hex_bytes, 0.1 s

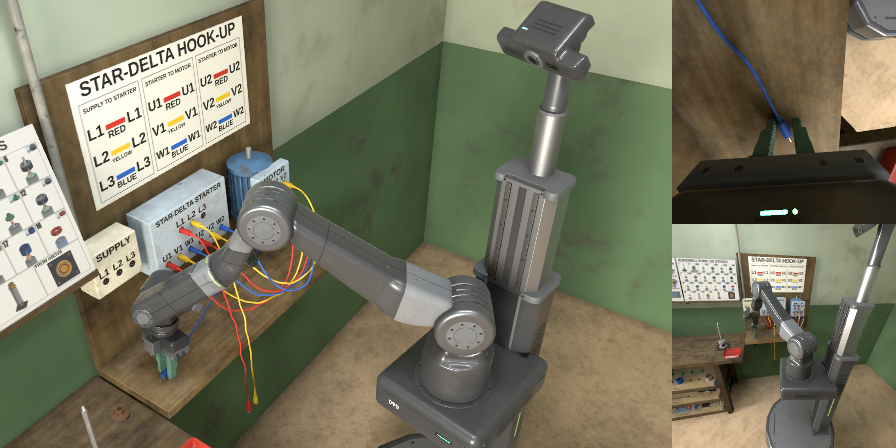R -389 1150 1061, -6 99 -9, 78 -1 -63, 23. Base. Camera 1903, 0 57 82, 100 0 0

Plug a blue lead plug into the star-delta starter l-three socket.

7FE8017FB80F810803FED800800800
